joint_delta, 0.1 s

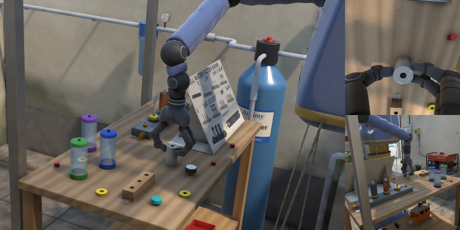R joints 81 28 -115 111 -65 -18 -10, 596 -83 50, 1 1 -100, -100 -1 -1, 34, tips 0 -30 158, 15 27 160, -15 26 160. Torso joints 877. Base. Camera -21 1427 798, 36 -87 -35, -91 -41 8

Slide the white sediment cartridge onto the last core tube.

R500500500500500500500483t500508497i500493498m500496498 B500500500
